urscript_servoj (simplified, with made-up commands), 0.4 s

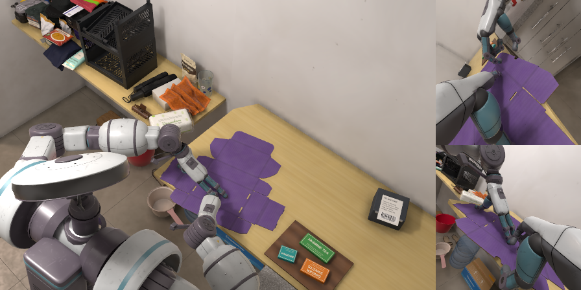R joints 34 50 -61 136 -4 -67 62, 493 -75 927, 31 9 -95, 91 27 32, 35, tips 23 20 140, 23 96 141, 8 54 93. L joints 58 44 -65 106 75 -56 -49, 600 61 892, 25 0 -97, 9 100 2, 119, tips 16 45 130, 39 -178 119, 6 -188 127. Torso joints 550. Base. Camera -294 -599 2486, 53 34 -77, 57 -82 3
right: servoj([0.5951, 0.8714, -1.0579, 2.3813, -0.0646, -1.1741, 1.0816])
right: rq_move(180)
right: set_thumb([0.023, 0.020, 0.140])
right: set_index([0.023, 0.096, 0.141])
right: set_middle([0.008, 0.054, 0.093])
left: servoj([1.0087, 0.7633, -1.1285, 1.8534, 1.3067, -0.9827, -0.8623])
left: rq_move(0)
left: set_thumb([0.016, 0.045, 0.130])
left: set_index([0.039, -0.178, 0.119])
left: set_middle([0.006, -0.188, 0.127])
set_torso([0.550])
set_base([0.000, 0.000, 0.0000])

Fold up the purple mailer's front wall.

right: servoj([0.5982, 0.8706, -1.0568, 2.3808, -0.0622, -1.1751, 1.0800])
right: set_middle([0.008, 0.054, 0.092])
left: servoj([0.9951, 0.7592, -1.1248, 1.8483, 1.2641, -0.9631, -0.7970])
left: rq_move(1)
left: set_thumb([0.022, 0.045, 0.130])
left: set_index([0.042, -0.174, 0.123])
left: set_middle([0.007, -0.187, 0.128])
set_base([0.000, 0.000, -0.0001])
